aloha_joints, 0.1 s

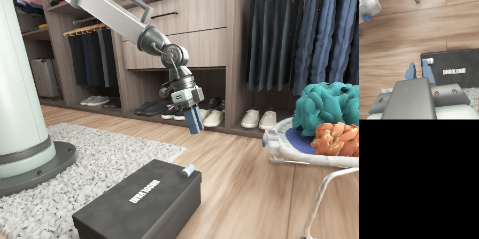R joints 32 56 213 213 -3 -39 11, 742 -446 267, 22 -18 -96, -65 -76 0, 21. Camera 576 -980 466, 20 94 -29, 97 -22 -5
[0.563, 0.969, 0.213, 0.213, -0.060, -0.687, 0.188, 0.22]

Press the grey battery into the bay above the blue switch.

[0.576, 0.922, 0.207, 0.207, -0.089, -0.617, 0.220, 0.60]
